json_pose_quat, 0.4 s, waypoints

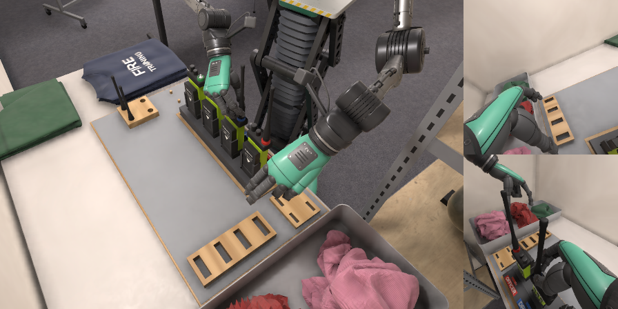R 419 90 227, -17 47 -86, 97 26 -5, 10, tips 14 33 124, 24 59 126, 6 59 125, -10 43 56, -22 42 51. L 574 287 269, -6 -27 -96, -98 21 0, 94, tips 15 9 124, 24 -98 126, 6 -102 126, -10 -40 66, -22 -39 60. Base. Camera 888 441 786, -48 -39 -79, -63 78 0
{"right": {"position": [0.419, 0.090, 0.227], "rotation": [0.221, -0.594, -0.761, -0.139], "gripper": 0.010, "thumb": [0.014, 0.033, 0.124], "index": [0.024, 0.059, 0.126], "middle": [0.006, 0.059, 0.125], "ring": [-0.010, 0.043, 0.056], "little": [-0.022, 0.042, 0.051]}, "left": {"position": [0.574, 0.287, 0.269], "rotation": [0.108, 0.624, -0.769, 0.086], "gripper": 0.094, "thumb": [0.015, 0.009, 0.124], "index": [0.024, -0.098, 0.126], "middle": [0.006, -0.102, 0.126], "ring": [-0.010, -0.040, 0.066], "little": [-0.022, -0.039, 0.060]}, "base": [0.000, 0.000, 0.000]}

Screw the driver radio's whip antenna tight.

{"right": {"position": [0.420, 0.087, 0.231], "rotation": [0.221, -0.595, -0.760, -0.139], "gripper": 0.018, "thumb": [0.014, 0.030, 0.124], "index": [0.025, 0.063, 0.126], "middle": [0.006, 0.064, 0.125], "ring": [-0.011, 0.043, 0.056]}, "left": {"position": [0.494, 0.263, 0.257], "rotation": [0.123, 0.783, -0.598, 0.115], "gripper": 0.059, "thumb": [0.015, -0.009, 0.124], "index": [0.024, -0.078, 0.126], "middle": [0.006, -0.082, 0.126], "ring": [-0.010, -0.040, 0.065], "little": [-0.021, -0.039, 0.059]}, "base": [0.000, 0.000, 0.001]}
